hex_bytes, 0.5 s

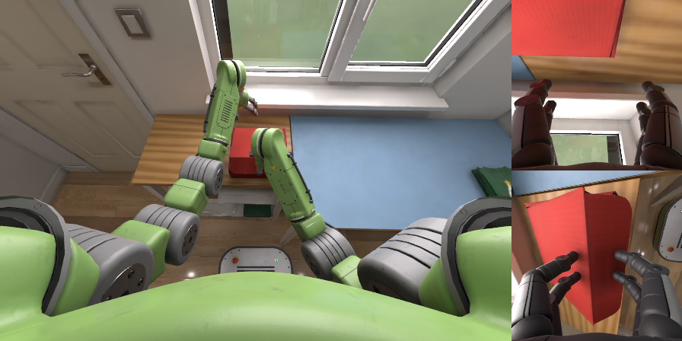R 33 631 378, 0 93 36, -1 36 -93, 52, tips 18 -34 146, 18 34 147, -18 34 147, -18 -34 147. L -73 587 606, 0 92 40, -100 0 1, 126, tips 19 75 146, 18 -74 146, -18 -74 146, -18 74 147. Base. Head 0 62. Camera 778, 0 88 47, 100 0 0

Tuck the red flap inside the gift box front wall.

8008008008008008009668007FC80E8008008008008008008007FC7F171C667A37800800800000800800800800800800800800800800800800800800800800800
